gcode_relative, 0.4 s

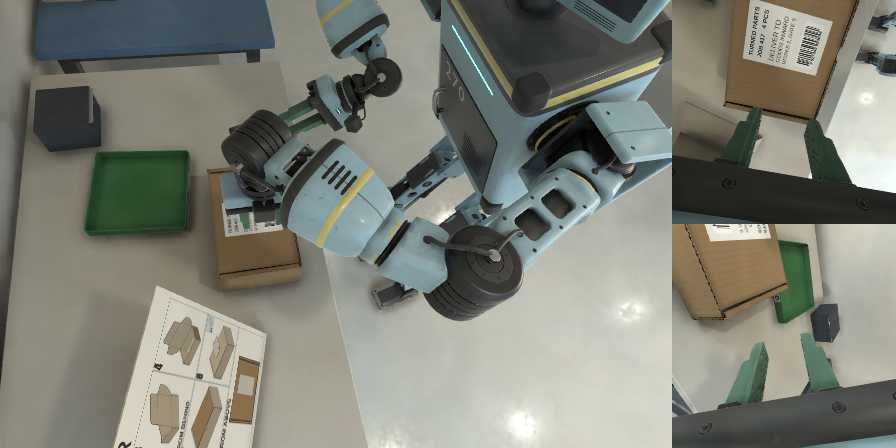R 459 -60 178, 84 -7 -53, 53 -4 85, 34. L 562 153 206, 0 -1 -100, -100 8 0, 44. Base. Camera 620 482 859, -24 -39 -89, -95 29 13

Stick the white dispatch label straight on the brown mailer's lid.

M2
